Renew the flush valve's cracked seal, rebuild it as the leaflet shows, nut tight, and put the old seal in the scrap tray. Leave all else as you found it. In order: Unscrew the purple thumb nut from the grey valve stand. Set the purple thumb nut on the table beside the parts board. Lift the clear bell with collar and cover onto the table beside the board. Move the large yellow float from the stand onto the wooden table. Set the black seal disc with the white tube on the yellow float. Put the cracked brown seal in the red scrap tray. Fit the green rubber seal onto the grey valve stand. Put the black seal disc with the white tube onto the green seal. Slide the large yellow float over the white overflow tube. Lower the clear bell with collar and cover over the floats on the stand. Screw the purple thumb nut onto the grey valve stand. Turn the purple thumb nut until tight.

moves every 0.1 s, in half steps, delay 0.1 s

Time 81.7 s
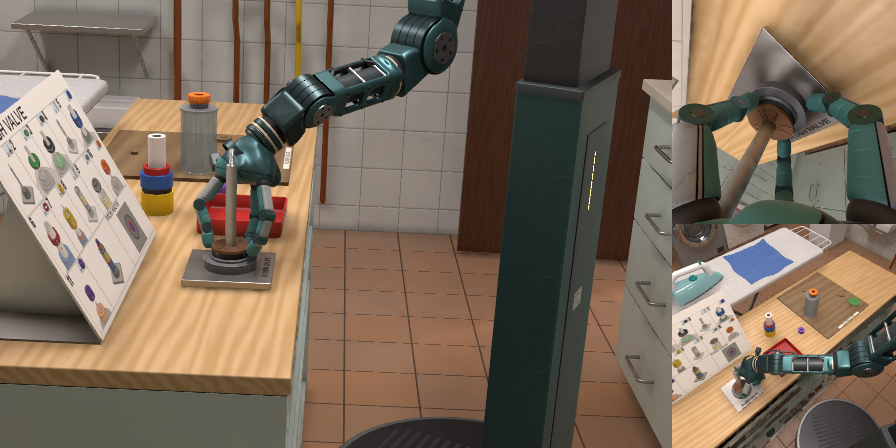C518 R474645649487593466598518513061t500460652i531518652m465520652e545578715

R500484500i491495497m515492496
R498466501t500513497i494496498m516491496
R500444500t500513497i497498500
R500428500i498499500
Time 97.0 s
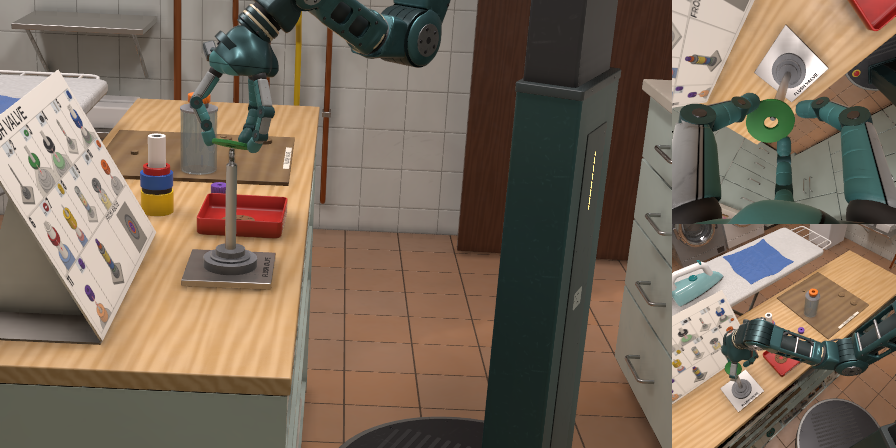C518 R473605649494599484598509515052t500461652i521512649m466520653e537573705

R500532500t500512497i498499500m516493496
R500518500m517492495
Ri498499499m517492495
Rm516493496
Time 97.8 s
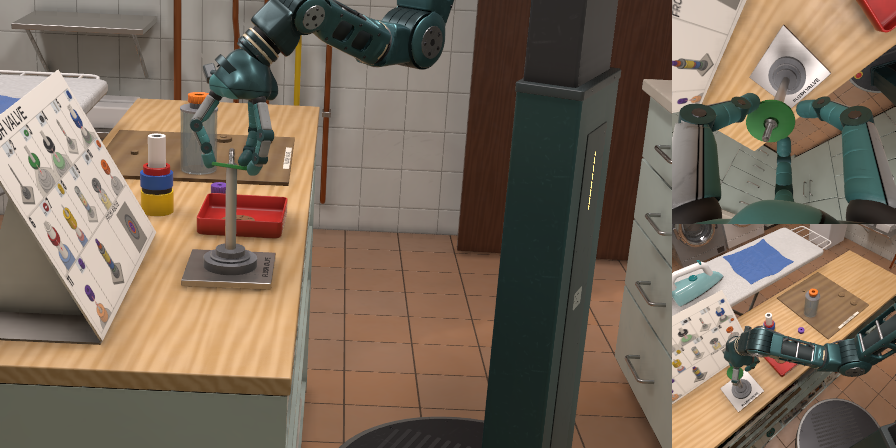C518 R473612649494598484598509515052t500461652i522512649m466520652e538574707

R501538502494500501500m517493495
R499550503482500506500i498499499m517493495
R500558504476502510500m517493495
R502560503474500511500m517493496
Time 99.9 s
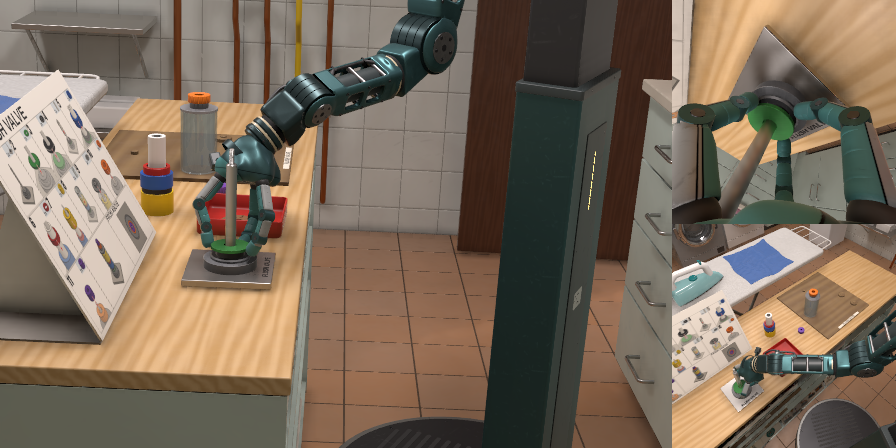C518 R473644649487593466598518513053t500459653i519511647m464521653e544578715

Rt500492500i516509504m493504500
Ri524514505
Rt500496500i528516505m497502500
Ri528516504
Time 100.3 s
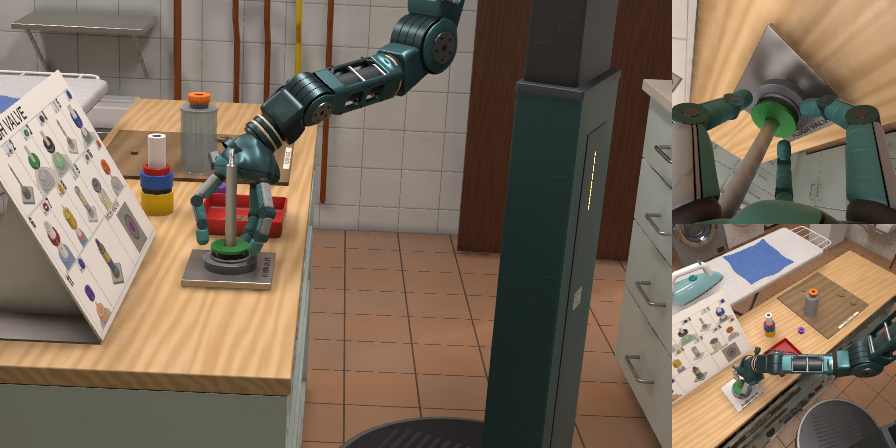C518 R473643648487593465597519512068t500452653i526515648m458524653e544578715

Ri526515503
Ri505503501
R502496503
R503480505i501501501
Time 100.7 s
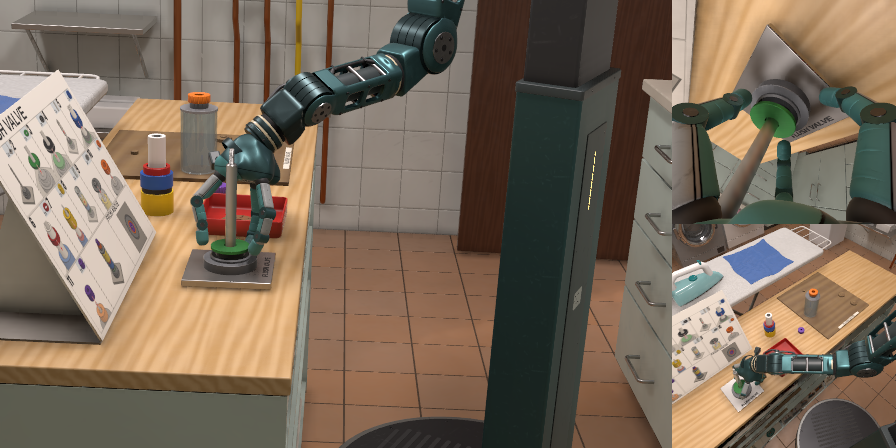C518 R473644648487593466598518513081t500452653i544525652m458524653e544578715

R507460519i500500501
R516446546i496498500
R519448570500504500500
R511460582500510500500i496498500
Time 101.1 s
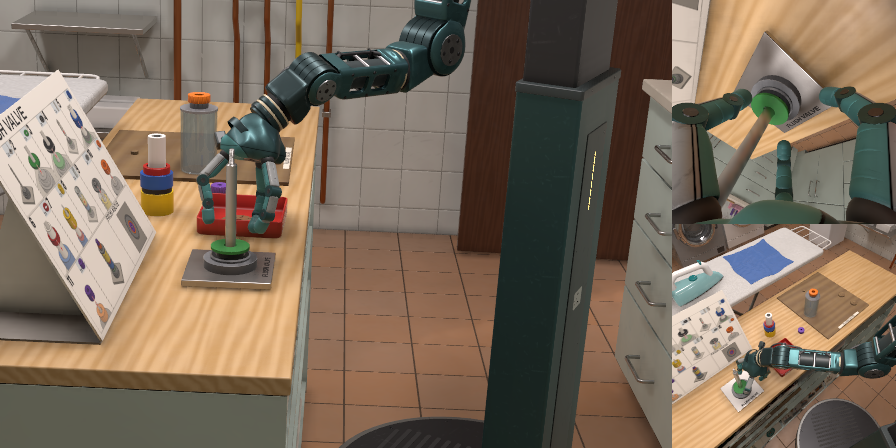C518 R476635655487593466598518512081t500452653i544525653m458524653e548579719

R496472591498516501500i498499500
R479484598498522501500
R465492602500528500500
R460496601500530500500
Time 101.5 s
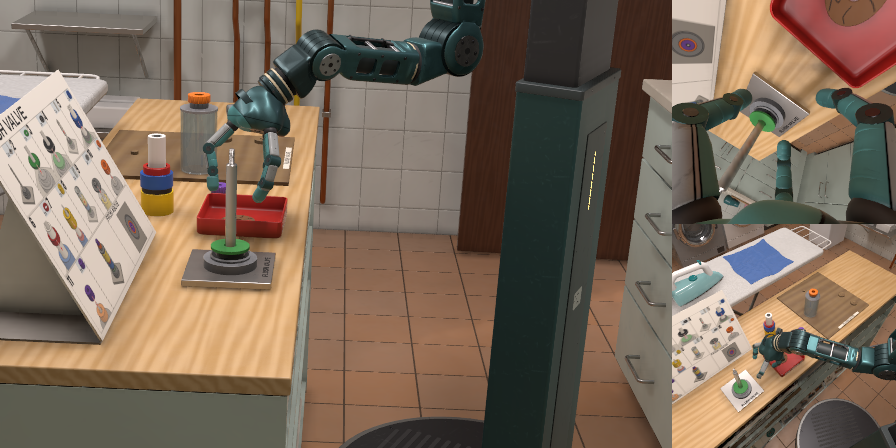C518 R474630674482593467598519499079t500452653i541524653m458524653e557581728

R456500603500530500500
R455502601501530502500
R455502601501530502500
R455504601501530502500
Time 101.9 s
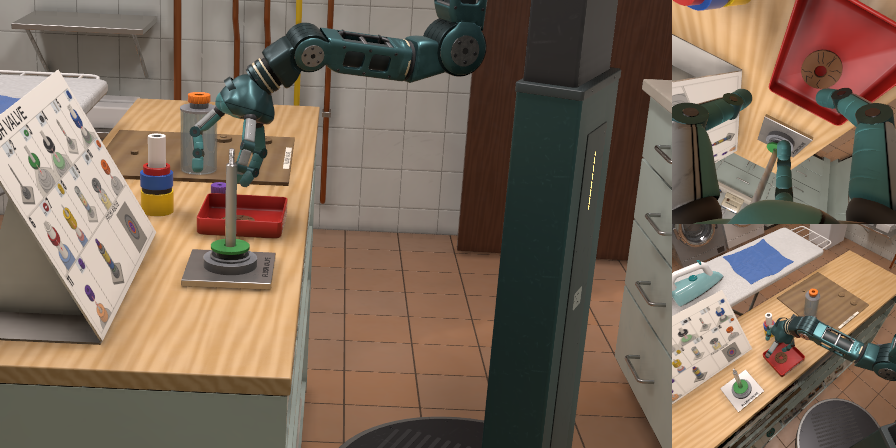C518 R465630696475592471596519478079t500452653i541524653m458524653e558581729

R455506601501530502500
R458510602501528502500
R464510591501526502500
R472510570501520502500
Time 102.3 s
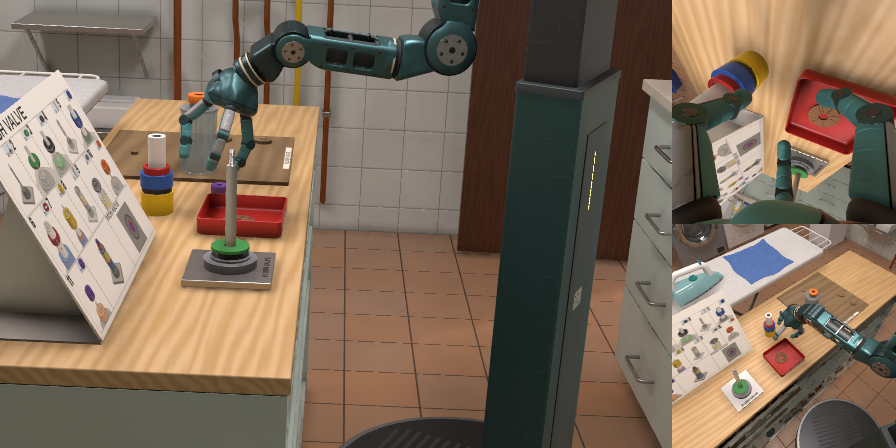C518 R456632717469592476589519459079t500452653i541524653m458524653e555580730

R483506545503514501500
hold
R498500504
R500500500500500500500
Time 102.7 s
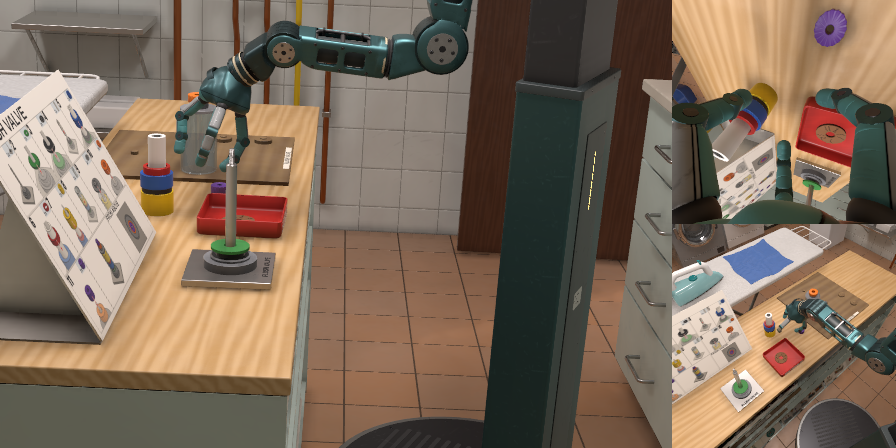C518 R452632725467592479585520452079t500452653i541524653m458524653e552580730

R500500500
hold
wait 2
R502500499
hold
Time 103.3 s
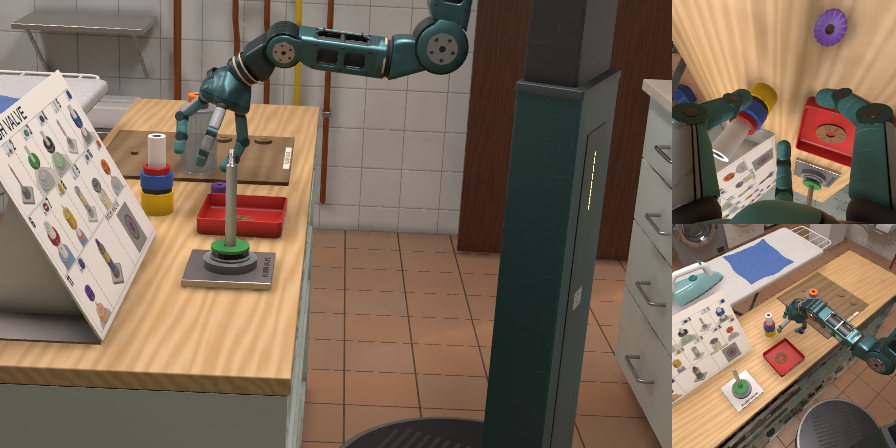C518 R452633725467592479585520452079t500452653i541524653m458524653e552580730

hold
hold
R481502488
R461504474
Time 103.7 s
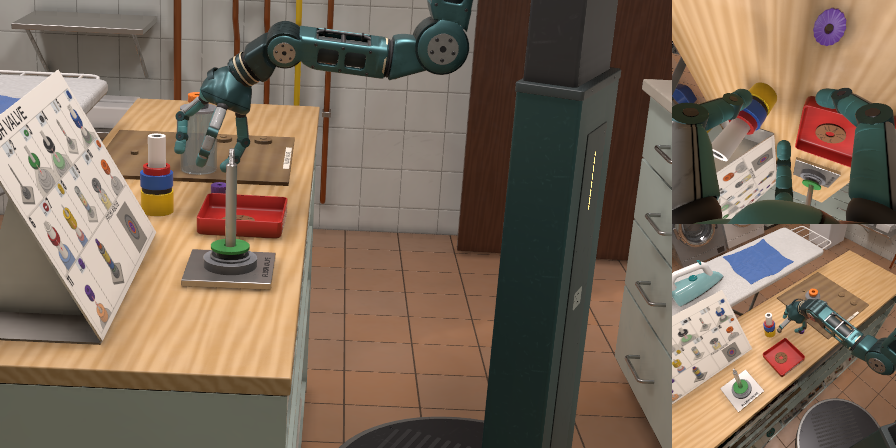C518 R452633725467592479585520452079t500452653i541524653m458524653e553580730

R438510462
R430520456
R445534465
R473546481
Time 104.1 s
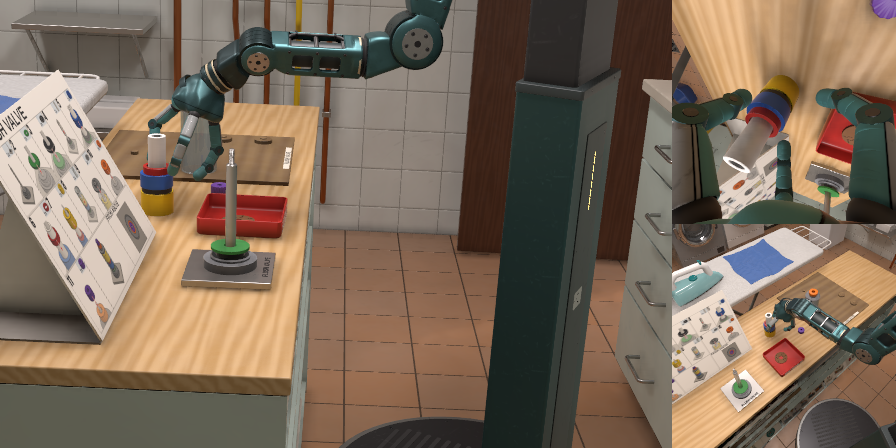C518 R440636717467592479585520452079t500452653i541524653m458524653e541578728

R495548496
R502538499
R503522501
hold
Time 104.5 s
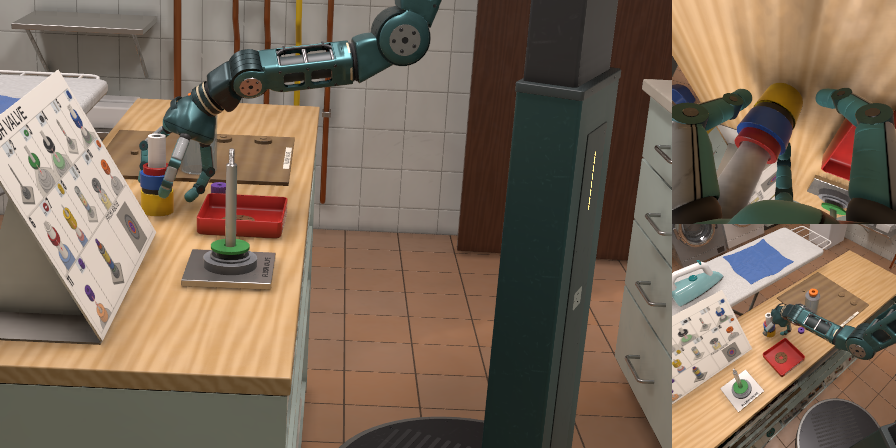C518 R438645715467592479585519452079t500452653i541524653m458524653e535577727

hold
hold
Rt500503500i497498500m503499500
Rt500508500i493496500m507496500
